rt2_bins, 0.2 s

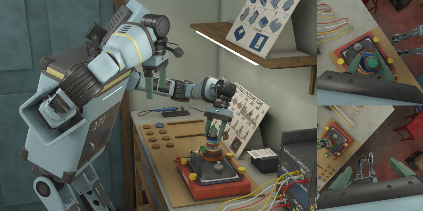R 403 -182 526, 0 0 -100, 0 -100 0, 110. L 516 180 220, -12 -48 -87, -97 23 1, 51. Base. Camera 844 -1352 926, -33 88 -34, 94 34 -2

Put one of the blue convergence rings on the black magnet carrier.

0 128 128 128 128 128 128 0 128 128 128 128 128 128 160 128 128 128
